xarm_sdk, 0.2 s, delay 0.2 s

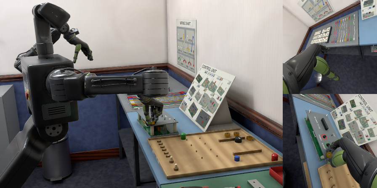R 449 -61 82, 1 0 -100, 87 50 0, 17, tips 14 31 124, 23 62 125, 7 64 126, -10 43 56, -22 42 51. L 300 500 320, -1 0 -100, -94 -35 1, 96, tips 15 12 123, 21 -106 124, 4 -106 125, -13 -107 122, -28 -104 102. Base. Camera -176 -1339 579, 40 88 -25, 90 -42 -5
right.set_servo_cartesian([449.2, -61.2, 82.4, 179.8, 0.3, 119.7])
right.set_gripper_position(151)
right.move_thumb(14.2, 30.7, 124.0)
right.move_index(23.2, 61.9, 125.0)
right.move_middle(6.8, 63.7, 126.2)
right.move_ring(-9.9, 42.9, 55.8)
right.move_little(-21.6, 41.5, 50.6)
left.set_servo_cartesian([300.5, 500.4, 320.4, 179.7, 0.0, -69.8])
left.set_gripper_position(850)
left.move_thumb(15.1, 12.0, 123.1)
left.move_index(21.1, -105.7, 124.2)
left.move_middle(4.0, -106.2, 125.3)
left.move_ring(-12.5, -106.9, 121.5)
left.move_little(-28.1, -104.4, 102.2)
base.move(0.0, 0.0, 0.0)

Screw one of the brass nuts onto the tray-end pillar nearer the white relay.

right.set_servo_cartesian([450.7, -61.2, 83.1, 179.7, 0.4, 72.3])
right.set_gripper_position(19)
right.move_thumb(17.3, 45.7, 120.0)
right.move_index(22.1, 55.0, 123.0)
right.move_middle(5.8, 50.8, 121.2)
right.move_ring(-10.2, 42.5, 56.0)
right.move_little(-21.2, 41.5, 50.6)
left.set_servo_cartesian([299.8, 500.9, 321.0, 179.7, -0.1, -69.8])
base.move(0.1, 0.0, 0.0)
